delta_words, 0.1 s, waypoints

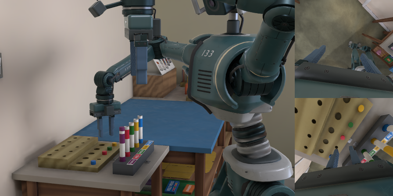R -162 459 1653, 1 100 -1, 87 0 50, 33. L -19 128 914, 0 100 0, -12 0 99, 110. Base. Camera 563, 0 19 98, 100 1 0

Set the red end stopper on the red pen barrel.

R left 10 down 58 away 18 tipaway 0 L right 0 B500500500
